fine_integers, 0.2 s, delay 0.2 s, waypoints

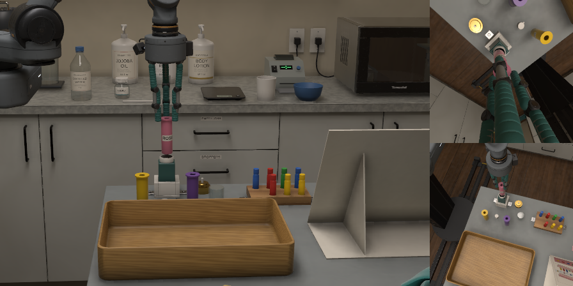R 480 19 208, 1 0 -100, 0 -100 0, 32. Camera 460 -1724 629, 8 96 -27, 100 -8 1
48044,1942,20846,31388,34,151,3184

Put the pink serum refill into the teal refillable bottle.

47829,1758,20046,31422,-12,18,2180
